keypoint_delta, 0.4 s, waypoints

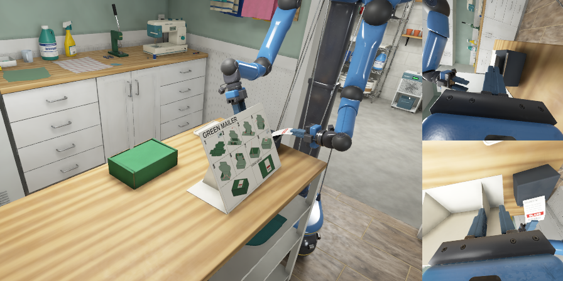R 177 525 1201, 32 90 -30, 62 3 78, 30. L 427 583 1204, -64 22 73, 19 97 -12, 0. Base. Camera 711, 4 48 88, 100 -8 0

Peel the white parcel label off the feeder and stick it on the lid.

R499501500499500500499500499 L492414534505574452498587455 B500500500
